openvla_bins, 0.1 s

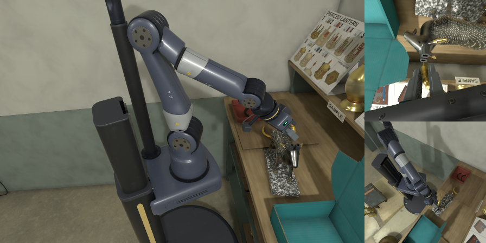R 361 45 741, 72 57 41, -23 -36 90, 14. Base. Camera 792, -10 -80 -59

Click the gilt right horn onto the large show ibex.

128 130 129 128 128 128 0 128 128 128
